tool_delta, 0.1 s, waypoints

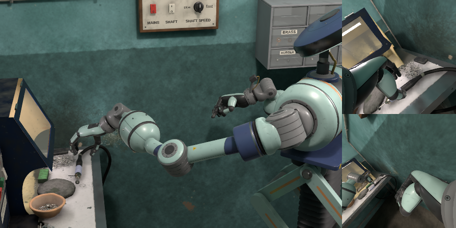R 156 846 1929, -65 49 -58, -61 12 79, 0, tips 21 44 80, 17 48 125, 6 43 74, -10 40 66. L -320 945 1845, -25 97 5, 97 25 -3, 41, tips 15 -19 124, 21 -75 125, 4 -75 126, -12 -76 122. Camera 1015, 0 40 92, 100 1 0

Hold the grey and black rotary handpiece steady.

R500500501500500500500t499500501i500501500m500500500r500500500 L497490509494502499501t500500500i500500500r500500500
